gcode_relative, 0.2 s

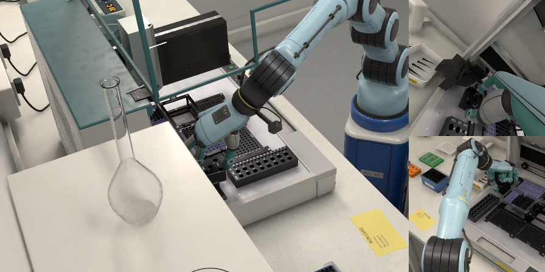R 521 786 63, 14 -15 -98, 82 58 3, 64, tips 27 38 150, 24 107 153, 5 133 148, -11 45 70, -25 45 65. Camera 74 1771 1003, 34 -71 -62, -93 -36 -10

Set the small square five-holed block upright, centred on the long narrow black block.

G91 G1 X-26.3 Y-21.8 Z5.6 A0.0 B0.0 C-1.3 S48.6
M100 (thumb) -1.4 2.7 -1.0
